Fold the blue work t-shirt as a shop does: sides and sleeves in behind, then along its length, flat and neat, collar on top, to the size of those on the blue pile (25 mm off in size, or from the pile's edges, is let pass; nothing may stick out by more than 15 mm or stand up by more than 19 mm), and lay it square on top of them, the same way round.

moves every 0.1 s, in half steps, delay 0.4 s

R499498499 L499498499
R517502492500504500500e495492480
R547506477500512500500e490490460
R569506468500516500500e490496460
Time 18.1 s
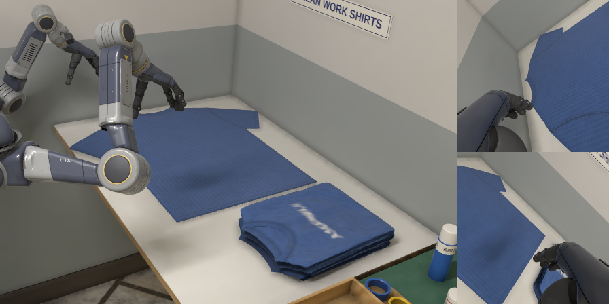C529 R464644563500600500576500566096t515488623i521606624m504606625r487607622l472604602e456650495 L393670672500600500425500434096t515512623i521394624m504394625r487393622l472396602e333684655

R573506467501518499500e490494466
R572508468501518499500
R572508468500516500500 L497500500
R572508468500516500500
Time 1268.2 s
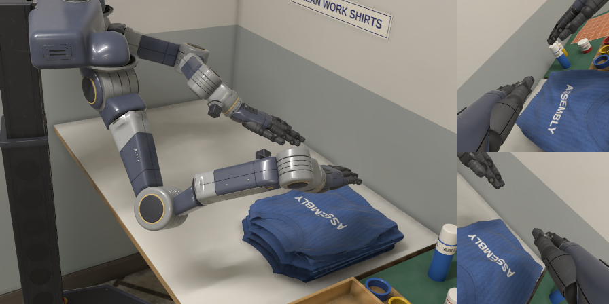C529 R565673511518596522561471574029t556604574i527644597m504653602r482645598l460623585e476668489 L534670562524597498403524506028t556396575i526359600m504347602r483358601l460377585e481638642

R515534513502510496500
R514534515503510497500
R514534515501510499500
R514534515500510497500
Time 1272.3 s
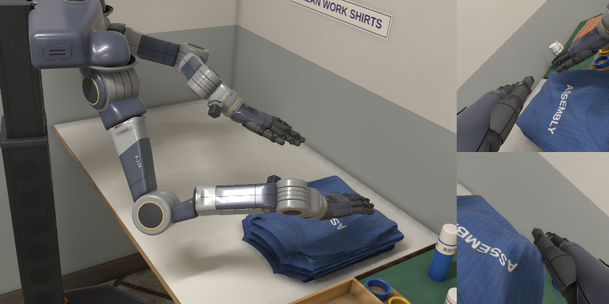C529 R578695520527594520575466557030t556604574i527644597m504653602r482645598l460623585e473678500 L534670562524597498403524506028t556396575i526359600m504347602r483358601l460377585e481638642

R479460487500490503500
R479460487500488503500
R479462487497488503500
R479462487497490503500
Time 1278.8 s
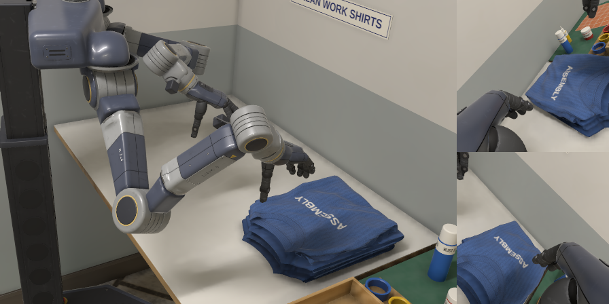C529 R539656502511599513563483576096t515488623i521602625m504607625r487607622l472604602e467664480 L503660568517598501402517496096t515513623i521396625m504393626r488393622l472395602e481636641

hold
hold
hold
hold
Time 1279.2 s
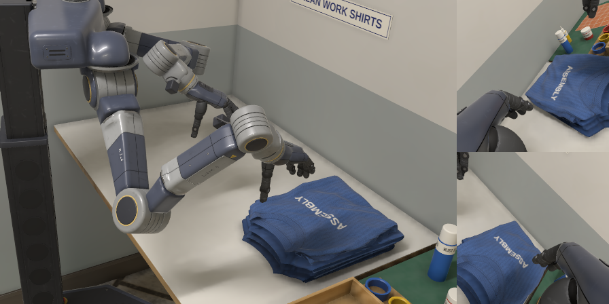C529 R539656502511599513563483576096t515488623i521602625m504607625r487607622l472604602e467664480 L504660568517598501402517496096t515513623i521396625m504393626r488393622l472395602e481636641

done
